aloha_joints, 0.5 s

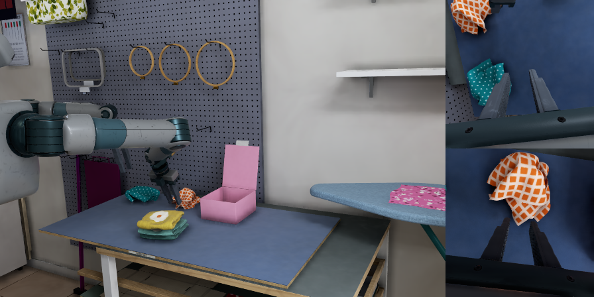R joints 84 25 -110 82 61 -57 72, 771 -147 54, 42 -1 -91, -2 -100 0, 37. L joints 92 24 -95 87 89 -73 -27, 698 56 203, 14 -17 -98, -99 -1 -14, 36. Torso joints 657. Base. Camera -739 -1284 657, 85 49 -20, 49 -87 -4
[1.602, 0.420, -1.657, 1.520, 1.551, -1.278, -0.466, 0.28, 1.473, 0.436, -1.915, 1.438, 1.071, -0.998, 1.262, 0.29, 0.657, 0.000, 0.000, 0.000]

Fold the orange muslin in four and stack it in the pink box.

[1.602, 0.421, -1.656, 1.520, 1.552, -1.278, -0.466, 0.28, 1.455, 0.360, -1.863, 1.202, 1.376, -1.078, 0.962, 0.29, 0.657, 0.000, 0.000, 0.000]
